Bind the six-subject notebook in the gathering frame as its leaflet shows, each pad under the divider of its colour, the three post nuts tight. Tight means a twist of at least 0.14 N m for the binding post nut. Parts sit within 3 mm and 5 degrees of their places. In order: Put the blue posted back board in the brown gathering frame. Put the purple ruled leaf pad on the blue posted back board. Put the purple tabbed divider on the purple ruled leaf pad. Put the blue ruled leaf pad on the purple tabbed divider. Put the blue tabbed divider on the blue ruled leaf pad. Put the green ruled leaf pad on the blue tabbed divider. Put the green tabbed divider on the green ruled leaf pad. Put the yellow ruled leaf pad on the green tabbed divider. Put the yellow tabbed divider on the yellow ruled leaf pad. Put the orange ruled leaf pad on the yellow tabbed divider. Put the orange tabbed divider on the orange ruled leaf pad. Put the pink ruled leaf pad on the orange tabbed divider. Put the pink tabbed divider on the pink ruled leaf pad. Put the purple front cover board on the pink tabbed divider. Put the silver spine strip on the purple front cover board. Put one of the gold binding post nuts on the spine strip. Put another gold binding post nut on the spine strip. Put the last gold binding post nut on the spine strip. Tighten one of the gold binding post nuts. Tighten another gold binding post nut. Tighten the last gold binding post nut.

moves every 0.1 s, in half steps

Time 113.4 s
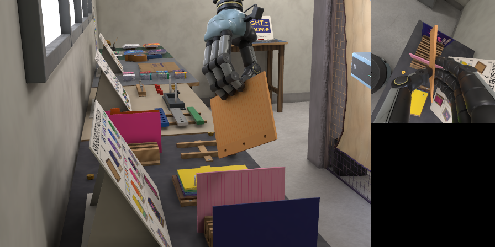C515 R524548517503586449411479459000t500488675i530510677m500511677r470511678e580430630

R480530612477560455500e506494577
R480538612478556454500e496506574
R484542610476552453500e483522585
R484550610476550450500e469544602
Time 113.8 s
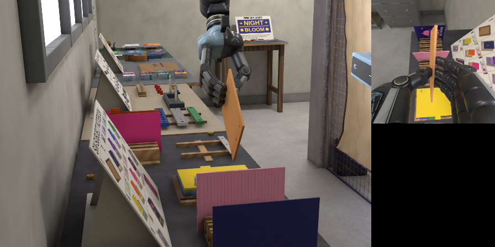C515 R520556539506575434400507499000t500488675i530510677m500511677r470511678e580430645

R481556610478548447500e463560612
R482562609479546442500e459572610
R485566604477542441500e459580603
R486574599478540439500e459588596
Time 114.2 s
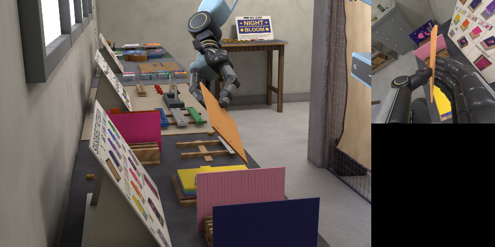C515 R517569560510560421415547525000t500488675i530510677m500511677r470511678e572444667

R485578596479538438500e461596587
R488584589479534435500e460604574
R489588580479530435500
R490590565481526439500
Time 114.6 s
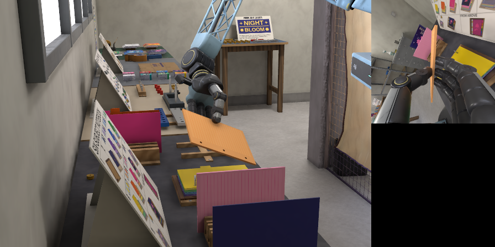C515 R514586578513542410453582532000t500488675i530510677m500511677r470511678e564464683

R494586552483522443500
R498578532486516449500
R498568518488512458500
R499554504490510469500
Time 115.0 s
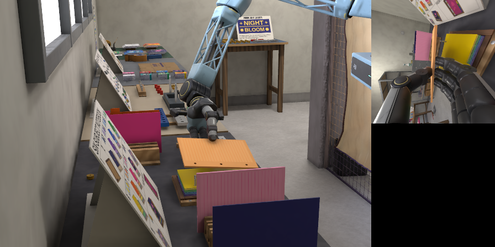C515 R513601584515528405487596526000t500488675i530510677m500511677r470511678e557485688

R501542498492508476500
R502524497r500487494
hold
R501500498500500500500
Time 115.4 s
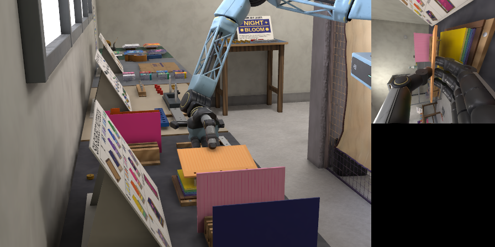C515 R514605583515525404496597524000t500488675i530511677m500511677r470510678e554492689

hold
R500500500
R499504502496500499500
R501510503493500500500
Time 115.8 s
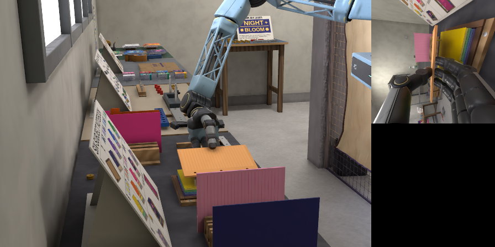C515 R514606584515523404496597523000t500488675i530511677m500511677r470510678e554493689

R499514502493500500500
R499512502
R501512498
R501510498
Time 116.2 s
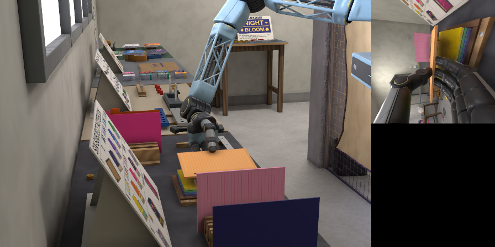C515 R513608584515521403496598521000t500488675i530511677m500511677r470510678e554498690

R501508498
R503506499
R503508499
R500508500
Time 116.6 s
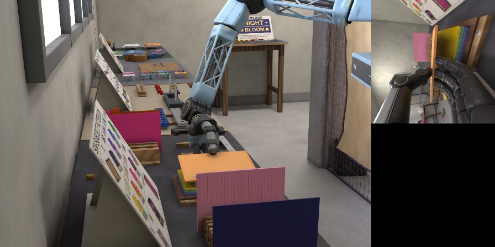C515 R514610583515521403496598521000t500488675i530511677m500511677r470510678e553499690

R498506499
hold
hold
hold
Rt500512495i500494498m500494498r500493497
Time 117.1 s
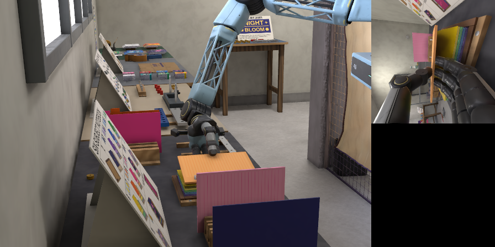C515 R514611583515521403496598521000t500488675i530510677m500511677r470510678e553500690

Rt500502500i500499500m500499500r500499500
R500502500t500499500i500501500m500501500r500501500
hold
Rt500500499i500501500m500501500r500501500
Rt500500499i500502500m500502500r500501500
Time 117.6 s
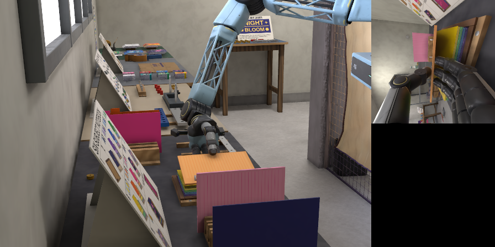C515 R514610583515521403496598521003t500485676i530511677m500511677r470512678e553500690

Ri500503500m500503500
Rr500501500
Rt500501499
Ri500504500m500504500
hold
R499504502m500504501
R499504504i500505502m500505502
R498506511
R497508515m500505502
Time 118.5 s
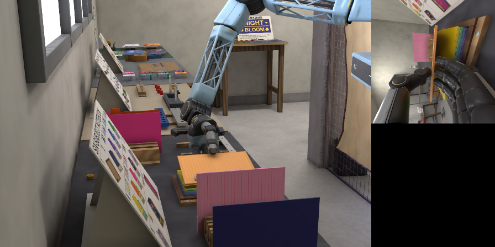C515 R514610584515521403496598521004t500485675i530512677m500512677r470513678e553500690

R497512522
R495510528t500501500m500505502
R494500537i500504501m500503501
R490482539503500499500i500501500m500499500
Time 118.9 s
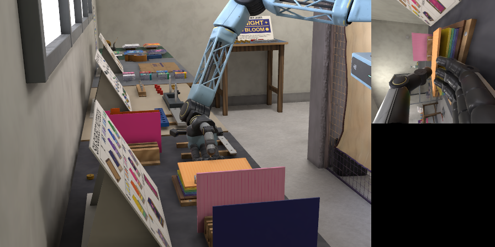C515 R513612589515521403496598521007t500486675i530516678m500516678r470513678e554500692

R481460538513500502500t500499501i500498500m500497500r500500499
R464440536528498505500t500498501r500501500e519396479
R442426543546498507500m500499500e532374478
R425428553558500508500e536372469
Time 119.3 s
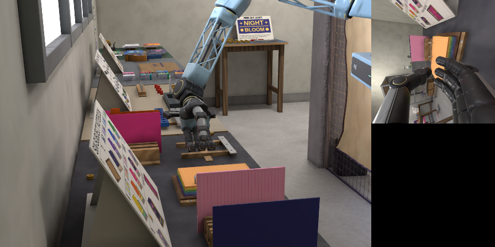C515 R507603597515534407494594534006t500485676i530514678m500514678r470513678e558483690

R418436560559500509500e525378438
R416446559557500509500
R411452560558500510500
R408454568561500510500
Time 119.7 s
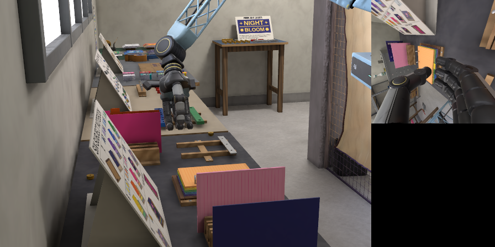C515 R488591611511572431489569571006t500484676i530514678m500514678r470514678e562460674

R406456571561500510500
R405462573561500510500
R405468576561500510500
R407474577561500510500
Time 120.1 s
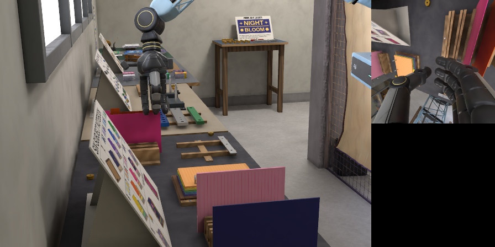C515 R469583627505594466485534593007t500484676i530514678m500514678r470514678e561453653

R416484574558500508500
R425494568552500509500
R439502558545500509500
R450506548537500506500
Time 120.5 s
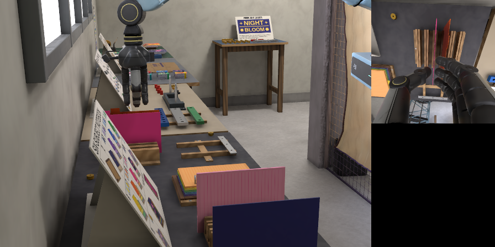C515 R455580641500600497485503599007t500484676i530514678m500514678r470514678e556458637

R466516535524500504500
R479522524
R493518514
R497506505
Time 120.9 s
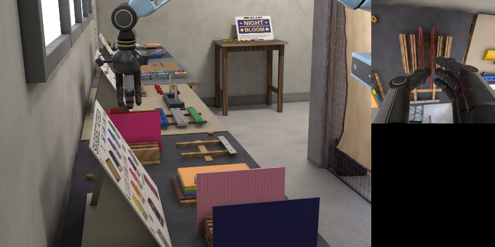C515 R448583648498599510485490598007t500484676i530514678m500514678r470514678e553463633

hold
hold
hold
hold
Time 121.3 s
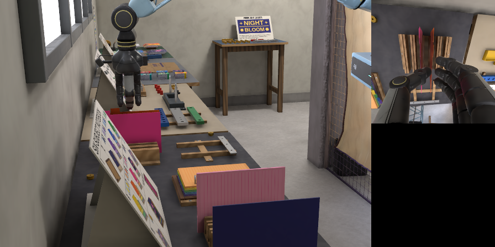C515 R448583648498599510485490598007t500484676i530514678m500514678r470514678e553464633

R500514500497500498500
R502526501494500498500
R502532504492500497500
R501526503493500500500
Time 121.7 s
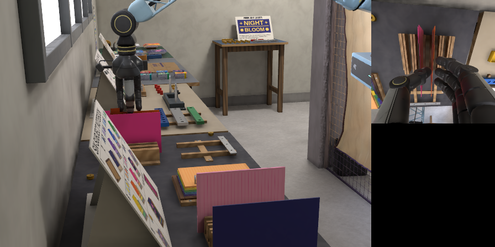C515 R448587648499600507485493599007t500484676i530514678m500514678r470514678e552466635

R499522502496500499500
R500520500
R500514500
R500506500
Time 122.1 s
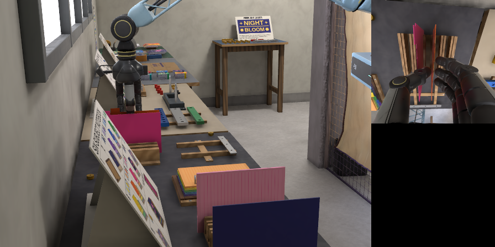C515 R448592648500600505485495599007t500484676i530514678m500514678r470514678e550469637

R500502500
hold
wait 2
Rt500504500i500496500m500496500r500497500
Rt500505500i500495500m500495500r500495500
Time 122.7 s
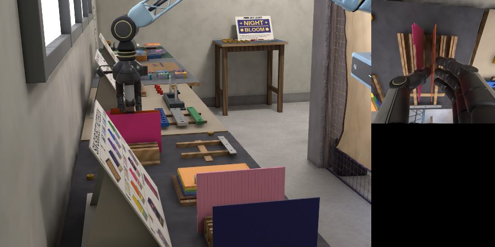C515 R448592648499600505485495599006t500484676i530514678m500514678r470514678e550469637

Rt500505500i500495500m500495500r500495500
Rt500505500i500495500m500495500r500495500
R500486500t500504498i500498499m500498499r500499499
R500464500t500512494i500494497m500494497r500495497
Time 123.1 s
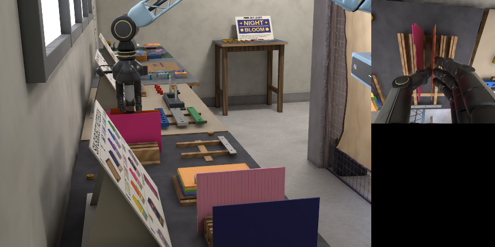C515 R448591648500600505485495599000t500488677i530509679m500509679r470510678e550468637

R500434500t500519489i500490495m500491495r500491495
R501406498t500520489i500490495m500490495r500490495e523456508
R501384498t500520490i500489495m500489495r500490496e529448507
R501372498
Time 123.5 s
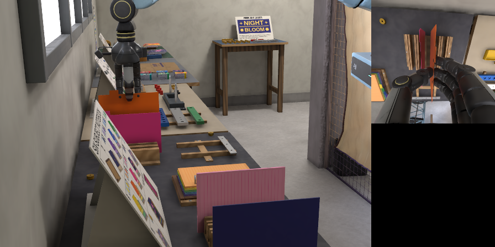C515 R448574648499600505485495599000t500490675i530508678m500509678r470509677e555460637

R512372489498500499500
R529380471496500499500
R553414451483500496500
R575466432462500491500
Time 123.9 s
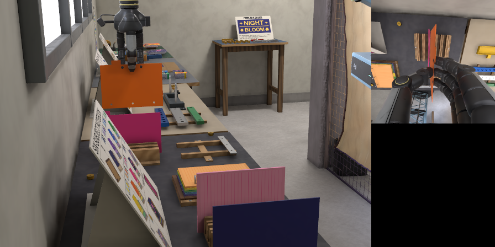C515 R454550642499600500485499599000t500490675i530508678m500509678r470509677e564446637

R587518426449500490500
R589546425445498489500
R587558421446498490500
R586568423446500490500
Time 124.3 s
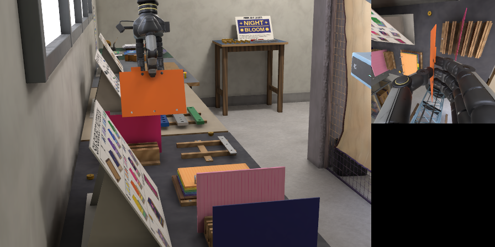C515 R472557626505594466485534593000t500490675i530508678m500509678r470509677e571440648

R584574426448500491500
R584576429448500491500
R582578425448500491500
R581580427449500490500
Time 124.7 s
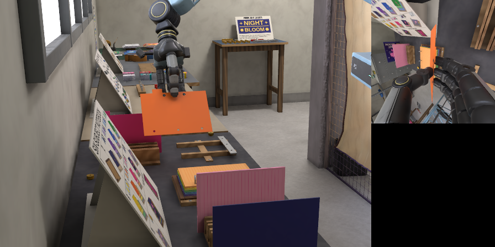C515 R489571610511577437488564576000t500490675i530508678m500509678r470509677e570445662

R580582428451500491500
R580584428450502492500
R573584431452502492500e461612580
R562580441457500492500e460620567
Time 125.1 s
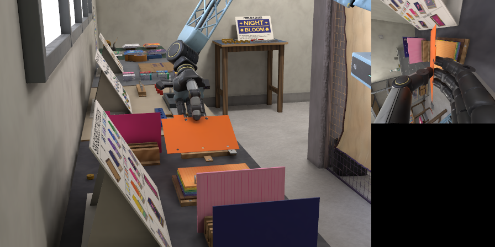C515 R504587595514551415492586551000t500490675i530508678m500509678r470509677e563463678

R550574447461500493500e464622557
R539568456465502495500
R527560467471502497500
R517550478478500497500
